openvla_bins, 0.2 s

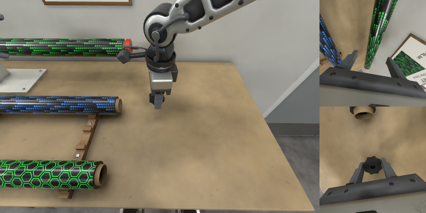R -9 -26 427, -8 60 79, -12 -80 59, 49. L -413 -181 355, 44 -12 89, 2 -99 -14, 84. Base. Head 0 51. Camera 389, 0 -63 -78

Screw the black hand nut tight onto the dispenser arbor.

128 115 130 138 102 136 95 128 128 128 128 128 128 194 128 128 128 128 128
